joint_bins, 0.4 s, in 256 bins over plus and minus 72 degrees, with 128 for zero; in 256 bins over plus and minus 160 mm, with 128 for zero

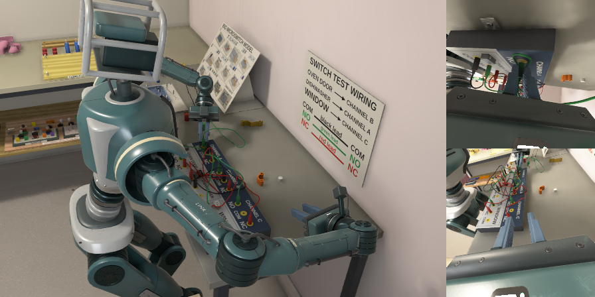R joints 90 76 -101 82 160 -90 78, 403 -328 991, -16 92 -37, 98 17 0, 27. L joints 89 77 -108 115 130 -66 -90, 321 223 888, -25 -67 -70, 94 -35 0, 11. Torso joints 353. Base. Camera -98 -1016 1750, 31 76 -57, 93 -35 3

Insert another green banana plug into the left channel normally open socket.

128 128 128 128 128 128 128 63 126 127 128 127 128 129 126 1 128 128 128 128
